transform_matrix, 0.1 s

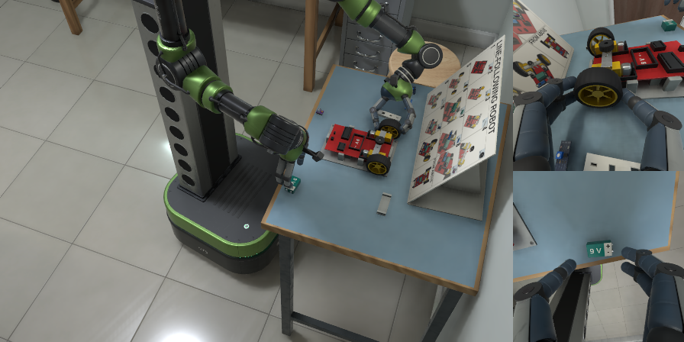R 402 -214 868, 0 0 -100, 6 -100 0, 63, tips 0 -40 145, 12 39 147, -12 39 146. L 547 86 841, 30 -87 -38, -94 -21 -27, 56, tips 0 37 144, 12 -36 146, -12 -35 147. Base. Camera 863 -981 2059, -36 48 -80, 83 55 -5
right matrix: 0.998 0.062 -0.001 0.402 0.062 -0.998 -0.001 -0.214 -0.001 0.001 -1.000 0.868; gripper: 0.063; thumb: 0.000 -0.040 0.145; index: 0.012 0.039 0.147; middle: -0.012 0.039 0.146
left matrix: -0.152 -0.940 0.305 0.547 -0.443 -0.211 -0.871 0.086 0.884 -0.267 -0.384 0.841; gripper: 0.056; thumb: 0.000 0.037 0.144; index: 0.012 -0.036 0.146; middle: -0.012 -0.035 0.147
base: 0.000 0.000 0.000

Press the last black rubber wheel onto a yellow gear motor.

right thumb: 0.000 -0.041 0.145; index: 0.012 0.040 0.147; middle: -0.012 0.040 0.146
left matrix: -0.154 -0.940 0.306 0.547 -0.432 -0.214 -0.876 0.086 0.888 -0.267 -0.373 0.842; gripper: 0.041; thumb: 0.000 0.000 0.131; index: 0.012 -0.004 0.136; middle: -0.012 -0.003 0.137
